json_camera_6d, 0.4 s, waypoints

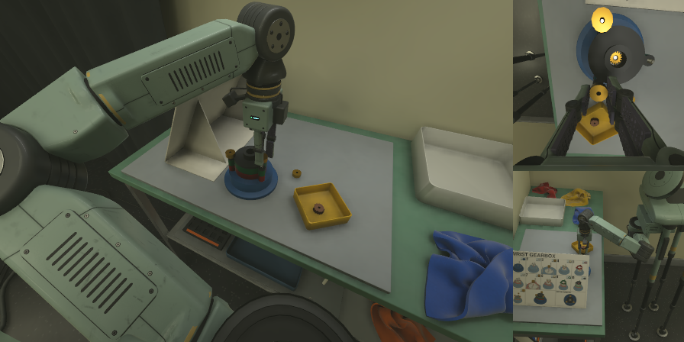R 14 -41 484, 0 70 71, 38 -66 65, 24. Base. Head 18 45. Camera 459, 0 -71 -71
{"arm": {"position": [0.014, -0.041, 0.484], "rotation": [-0.924, -0.271, 0.271, 0.383, -0.659, 0.647], "gripper": 0.024}, "base": [0.000, 0.000, 0.000], "head": [0.314, 0.786]}

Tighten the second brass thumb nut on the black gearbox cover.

{"arm": {"position": [0.012, -0.039, 0.484], "rotation": [-0.934, -0.249, 0.255, 0.356, -0.663, 0.659], "gripper": 0.017}, "base": [0.000, 0.000, 0.000], "head": [0.313, 0.786]}
